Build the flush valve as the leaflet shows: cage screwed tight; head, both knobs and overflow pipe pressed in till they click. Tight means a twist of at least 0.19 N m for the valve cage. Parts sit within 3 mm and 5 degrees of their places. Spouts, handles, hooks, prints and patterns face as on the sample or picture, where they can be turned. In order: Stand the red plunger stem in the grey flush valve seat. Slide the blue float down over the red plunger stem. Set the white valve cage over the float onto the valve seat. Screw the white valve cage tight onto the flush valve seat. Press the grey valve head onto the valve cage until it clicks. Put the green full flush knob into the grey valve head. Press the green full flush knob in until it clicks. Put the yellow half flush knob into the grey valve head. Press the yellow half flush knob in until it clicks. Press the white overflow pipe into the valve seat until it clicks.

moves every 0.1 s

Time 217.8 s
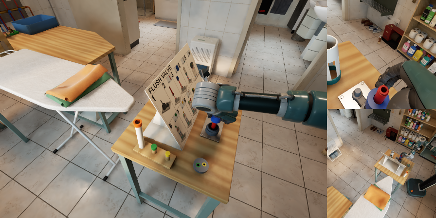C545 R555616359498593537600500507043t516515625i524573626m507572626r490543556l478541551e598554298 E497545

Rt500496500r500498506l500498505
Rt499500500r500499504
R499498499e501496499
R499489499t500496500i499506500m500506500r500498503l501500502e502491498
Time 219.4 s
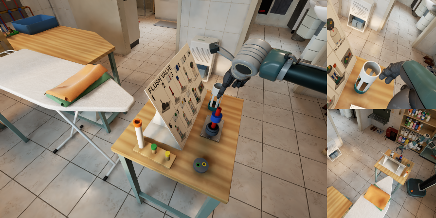C545 R560594375482598511556501583079t515500624i524594625m507594625r490540566l479539560e608546285 E497545

R505501528499467495500e495501507
R505501527499467495500e493501509
R505501527500467494500e489505515
R504502526500467494500e486507517
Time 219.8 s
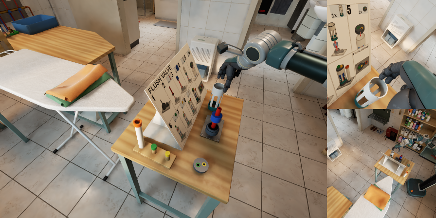C545 R563595388488599500504501600079t515500624i524594625m507594625r490540566l479539560e605547290 E497545

R504503524501467494500e483508520
R503506519502467495500
R502510514503470495500
R501511507503476496500
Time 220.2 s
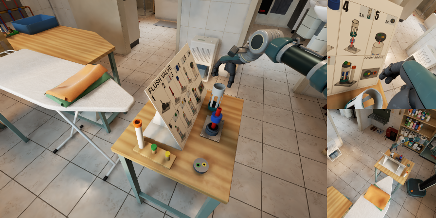C545 R565598397496600498458500591079t515500624i524594625m507594625r490540566l479539560e598551297 E497545

R500510502502483497500
R499506499
R499501498501498499500
hold
